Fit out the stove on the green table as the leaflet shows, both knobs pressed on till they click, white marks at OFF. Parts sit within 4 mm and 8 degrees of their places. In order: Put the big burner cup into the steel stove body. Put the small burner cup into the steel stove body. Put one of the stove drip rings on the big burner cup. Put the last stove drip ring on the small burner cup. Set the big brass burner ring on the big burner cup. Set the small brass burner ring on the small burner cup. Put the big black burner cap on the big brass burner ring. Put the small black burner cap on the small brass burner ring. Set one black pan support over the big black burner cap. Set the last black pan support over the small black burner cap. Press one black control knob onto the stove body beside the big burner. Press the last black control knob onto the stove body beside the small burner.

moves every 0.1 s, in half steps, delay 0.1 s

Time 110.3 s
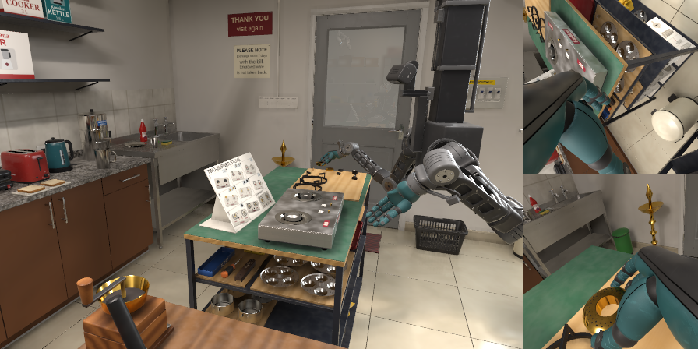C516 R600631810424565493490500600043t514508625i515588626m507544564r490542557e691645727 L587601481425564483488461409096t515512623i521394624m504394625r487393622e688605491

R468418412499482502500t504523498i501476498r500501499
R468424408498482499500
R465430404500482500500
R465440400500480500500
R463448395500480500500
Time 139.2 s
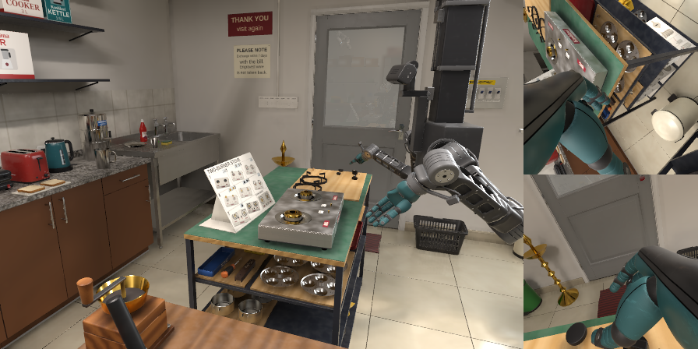C516 R660639839439563548562500578037t515511625i515583625m506544575r490540566e728638729 L587601481425564483488462409096t515512623i521394624m504394625r487393622e688605491

R487510505
R473522512
R456532520501500498500
R448540525e460500522
R453538523e463498521
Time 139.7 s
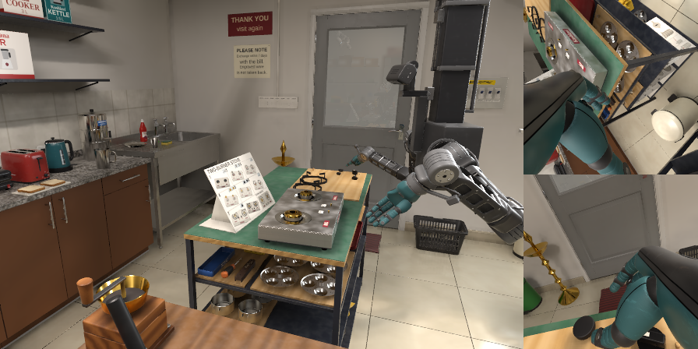C516 R652646843439563548562500578037t515511625i515583625m506544575r490540566e722639732 L587601481425564483488462408096t515512623i521394624m504394625r487393622e688605491

R464532517e469498515
R475526513
R483522510
R487518510
R487518510
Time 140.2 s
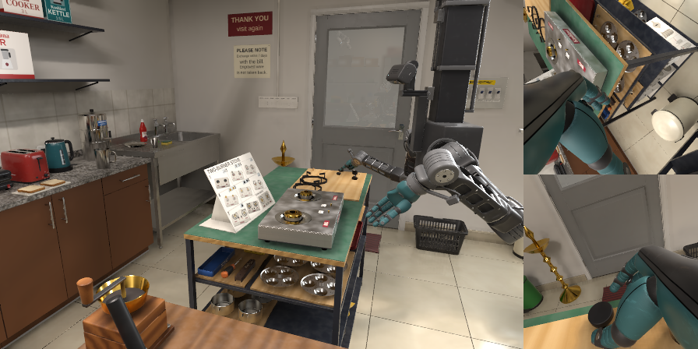C516 R645652847440563549562500578037t515511625i515583625m506544575r490540566e716639734 L587601481425564483488462409096t515512623i521394624m504394625r487393622e688605491

R487518510
R490516509
R493510506
hold
hold
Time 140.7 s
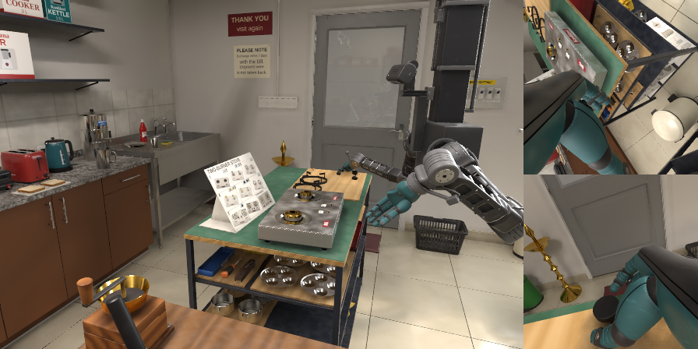C516 R643655849439563548562500578037t516511625i515583625m506544575r490540566e713639735 L587601481425564483488462408096t515512623i521394624m504394625r487393622e688605491

hold
R500498500t498500500
R500496500t498507500i500494500
R500494500t499512500i500488500
Ri500488500
Rt500510500i500488500
Rt500510500i500489500
